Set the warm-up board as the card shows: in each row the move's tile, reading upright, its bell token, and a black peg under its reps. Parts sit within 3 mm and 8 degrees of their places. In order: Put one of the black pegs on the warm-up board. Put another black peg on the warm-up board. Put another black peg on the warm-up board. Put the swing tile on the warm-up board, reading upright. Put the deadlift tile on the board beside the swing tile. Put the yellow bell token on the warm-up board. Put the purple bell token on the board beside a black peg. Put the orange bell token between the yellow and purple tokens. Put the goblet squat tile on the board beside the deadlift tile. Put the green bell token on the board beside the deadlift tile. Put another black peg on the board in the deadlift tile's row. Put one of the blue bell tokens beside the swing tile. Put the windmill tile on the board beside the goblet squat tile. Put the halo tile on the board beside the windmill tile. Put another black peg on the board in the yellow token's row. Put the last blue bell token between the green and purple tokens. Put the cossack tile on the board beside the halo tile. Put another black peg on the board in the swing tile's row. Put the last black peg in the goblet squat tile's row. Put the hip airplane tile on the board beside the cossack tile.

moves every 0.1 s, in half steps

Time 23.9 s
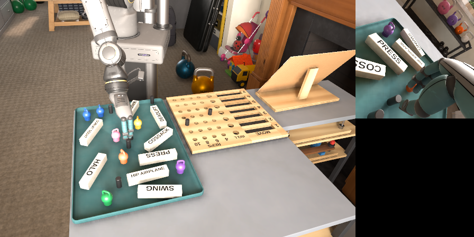C537 R471620393500600500529500404023t513521605i518557606m504557606e434519468

hold
R500510500e489512497
R500520500e485520492
R498534501e482532487
R498540501e481536485
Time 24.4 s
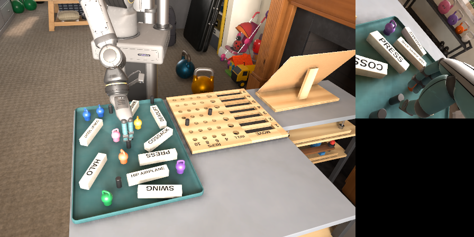C537 R471622393500600500529500404023t513521605i518557606m504557606e432521467

R498540501e483536486
R500532500t500503500i500496500m500496500e486530489
R500522500t500506500i500494500m500494500e492520494
R500512500i500494500m500494500e494514495
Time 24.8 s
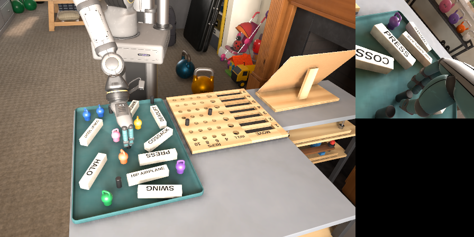C537 R471628393500600500529500404018t513524605i518554606m504554606e430526465

Rt500505500i500494500m500494500e498506499
R498502501t500505500i500494500m500494500
Rt500505500i500494500m500494500
Rt500500499i500499499m500494499
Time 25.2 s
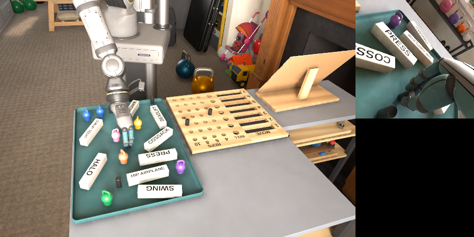C537 R471629394500600500529500404008t513527605i518549606m504548606e430527465

Rt500505498i499496498m500498498
Rt501510497i499494498m500498498
R500496500t501511497m500499499
R500482500i500494498m500498499
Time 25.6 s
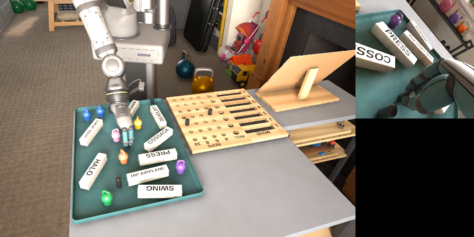C537 R471629394500600500529500404007t513528605i518549606m504547606e430527465

R502464501
R511438503500498500500i500493497
R523416506498496501500
R545402510500492500500i499493498
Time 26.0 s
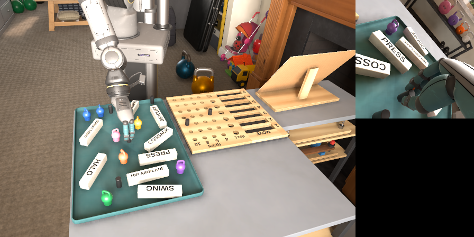C537 R472621394500600500530500405007t513528604i519548605m504547606e433520467

R567402516500486500500t501510497
R592424521500482500500m500497499
R606454528502478499500
R595492527502480499500i499492497
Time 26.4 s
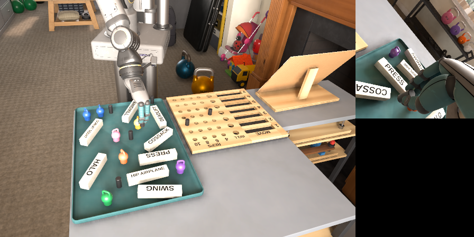C537 R484609397499600500537500407007t513528604i518549606m503547606e437513471

R575520520502484499500m500497498
R545534512t501511497
R523534506
hold
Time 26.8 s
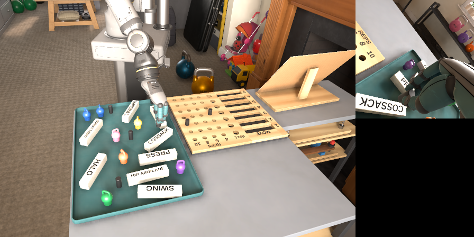C537 R494612399499600501544501410006t512528605i518548606m503547605e442516469

Ri499492497
hold
Rt502512496i499491497
R498500499
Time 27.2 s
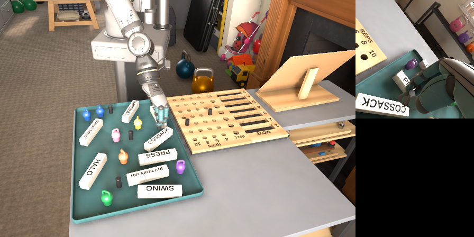C537 R494614399500600501544501410006t512529605i518548606m503547605e442516468

hold
hold
B500500501
B503499509
